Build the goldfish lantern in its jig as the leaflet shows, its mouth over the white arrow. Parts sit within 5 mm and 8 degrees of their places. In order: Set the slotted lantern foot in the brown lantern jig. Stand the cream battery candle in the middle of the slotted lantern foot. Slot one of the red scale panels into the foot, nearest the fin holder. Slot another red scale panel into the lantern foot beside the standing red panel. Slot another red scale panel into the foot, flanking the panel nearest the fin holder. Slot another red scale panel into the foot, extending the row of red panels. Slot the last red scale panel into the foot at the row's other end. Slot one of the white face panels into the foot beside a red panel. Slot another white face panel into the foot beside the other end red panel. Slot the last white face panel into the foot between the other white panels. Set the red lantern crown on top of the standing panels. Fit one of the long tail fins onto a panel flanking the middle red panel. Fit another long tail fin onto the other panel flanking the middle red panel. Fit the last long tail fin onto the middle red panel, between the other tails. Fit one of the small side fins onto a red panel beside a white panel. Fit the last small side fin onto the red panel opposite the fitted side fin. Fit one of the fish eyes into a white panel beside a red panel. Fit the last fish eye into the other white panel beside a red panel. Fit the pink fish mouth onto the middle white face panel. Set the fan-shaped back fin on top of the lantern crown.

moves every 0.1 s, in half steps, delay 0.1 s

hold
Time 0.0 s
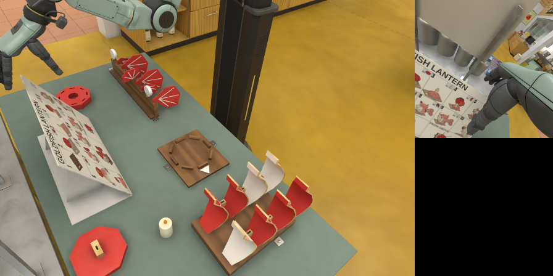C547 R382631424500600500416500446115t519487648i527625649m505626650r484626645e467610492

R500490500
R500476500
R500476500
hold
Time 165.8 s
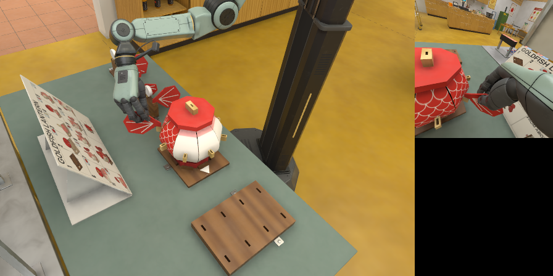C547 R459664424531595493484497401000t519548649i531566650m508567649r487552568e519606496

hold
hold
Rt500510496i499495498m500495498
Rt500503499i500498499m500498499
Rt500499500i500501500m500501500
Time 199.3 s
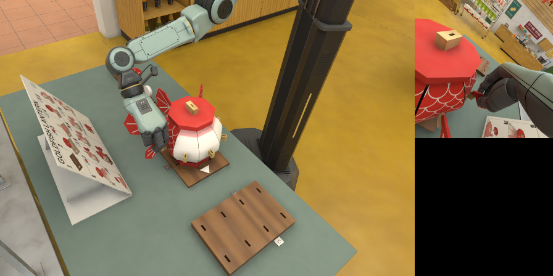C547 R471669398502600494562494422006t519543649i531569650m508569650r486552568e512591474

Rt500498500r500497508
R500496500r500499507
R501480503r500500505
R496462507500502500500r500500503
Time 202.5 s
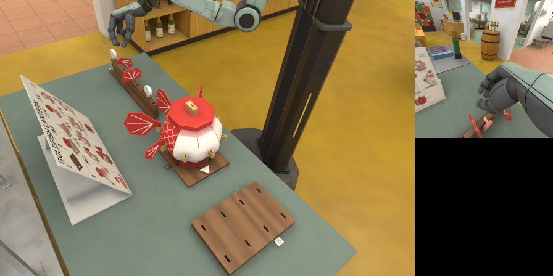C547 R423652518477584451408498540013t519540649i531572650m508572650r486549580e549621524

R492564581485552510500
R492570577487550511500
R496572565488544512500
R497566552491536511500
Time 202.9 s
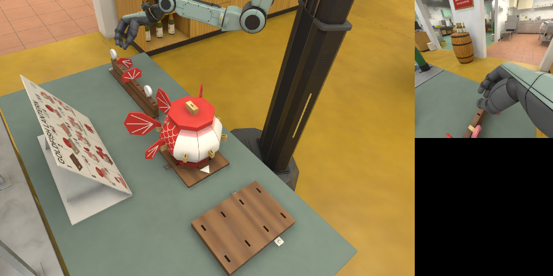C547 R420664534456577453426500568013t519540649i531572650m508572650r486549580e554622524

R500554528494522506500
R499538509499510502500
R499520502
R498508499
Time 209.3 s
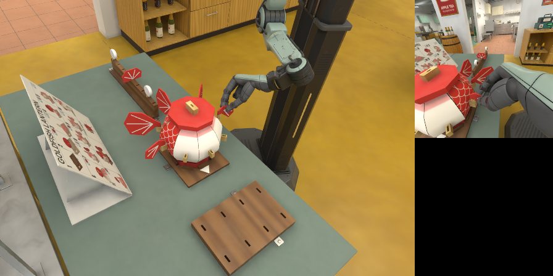C547 R529665441446576464442497582000t519547649i531565650m508565650r486551568e570623523

R496498500499502502500
R495498497
R498500496
R498502496
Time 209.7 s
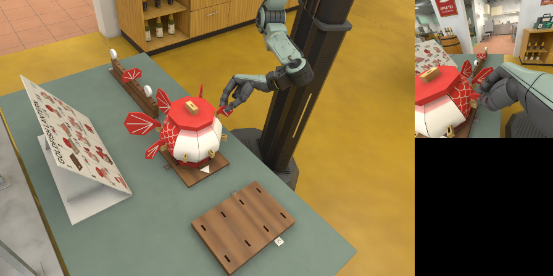C547 R528664441445576464443497582000t519547649i531565650m508565650r486551568e570623523

R498502499
R497502501
hold
R500500500
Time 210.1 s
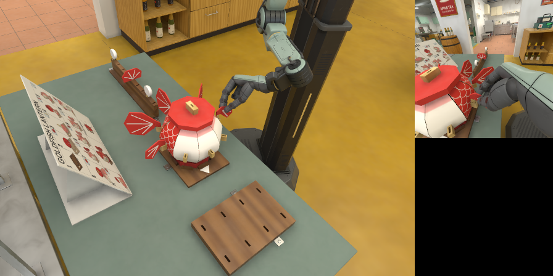C547 R527665440445576464443497582000t519547649i531565650m508565650r486551568e570623523

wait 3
R499502502
R499506502
R501508503
R502508501
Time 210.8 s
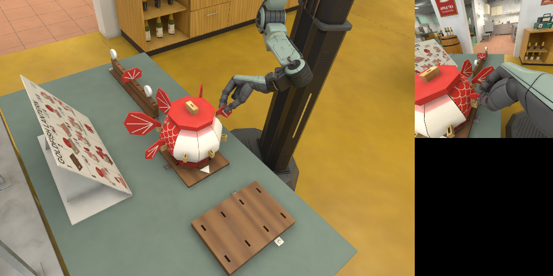C547 R527666441445576464443497582000t519547649i531565650m508565650r486551568e570623523

R500506500
R500504500
R500504500
hold
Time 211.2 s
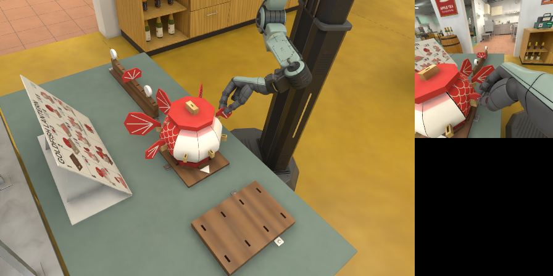C547 R528667441445576464443497582000t519547649i531565650m508565650r486551568e570623523

hold
hold
R500504500
R498510499502500501500
R497512501502498501500t500513495i498494497r500501499
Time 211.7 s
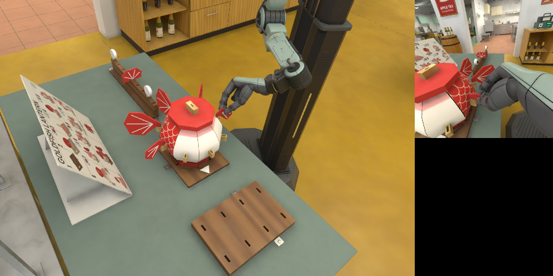C547 R528668441445576464443497582000t519547649i531565650m508565650r486551568e570623523

R499510502
R502508501
R500506500
hold
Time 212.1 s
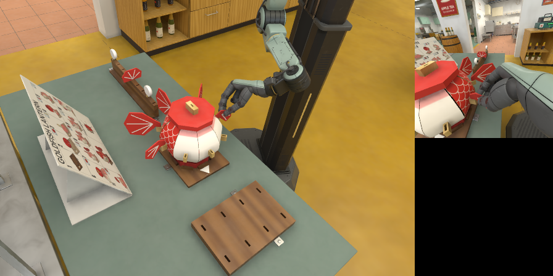C547 R527670441445576464443496582000t519547648i531565650m508565650r486552567e570623523

hold
R500500500t500506498i499497499m500497498
Rt500500501i500499500m500499500
Rt500499500i500501500m500501500
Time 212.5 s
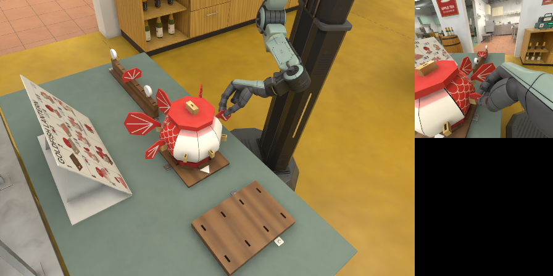C547 R527670441445576464442497582001t519546649i531565650m508565650r486552567e570623523

hold
Rt500500499i500502500m500501500
Rm500501500
Rt500496500i500505500m500505500r500500501
Rt500495500m500506500r500498505
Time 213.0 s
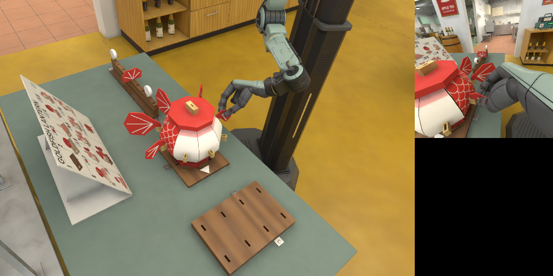C547 R527670441445576464442497582003t519545648i531567650m508567650r486552567e570623523

R500500500t501497500m500504500r500497508
R500494500t501499500r500497508
R500484500r500499506
R500478500r500500504
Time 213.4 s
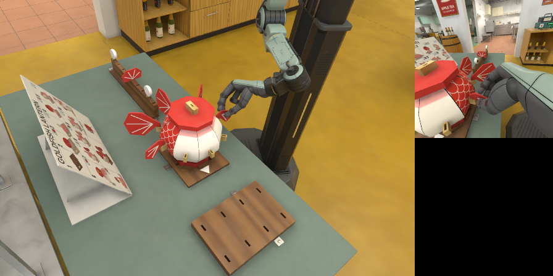C547 R527670441445576464442497582012t519541648i531572650m508572650r486549575e570623523

R501478498
R500486500
R500494500r500500501
hold
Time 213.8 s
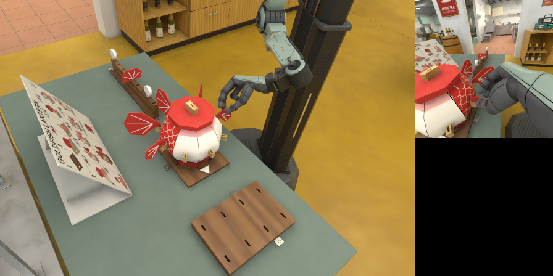C547 R528665441445576464442497582012t519540648i531572650m508572650r486549579e570623523

hold
Rt500499500i500502500
Rt500492502i500511503m499495496
Rt499475503i497529504m498482478
Rt500463502i493540501m499478456
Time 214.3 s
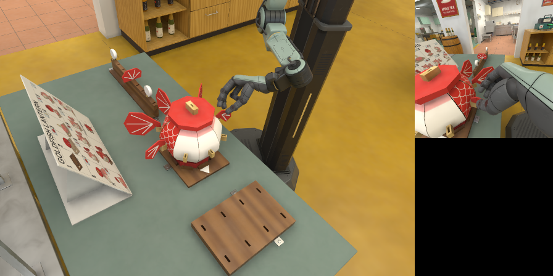C547 R528665441445576464442496582020t519535650i531580652m507568647r486549580e570623523

Rt501461498i490538495m501488453
Rt501471496i493523495m501500466
Ri496510496
hold
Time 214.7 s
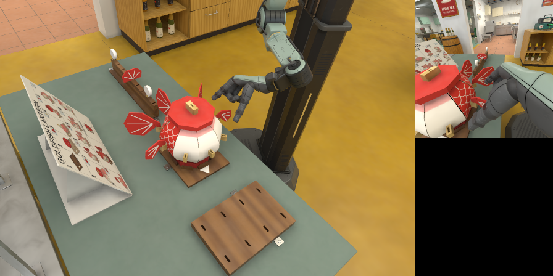C547 R528665441445576464442497582076t520491649i521621650m508552592r486549580e570623523

hold
R489482507503500499500t500502500i500498500
R473464519505502496500t500506501i500495500
R451452532504502493500t500509501i500494500
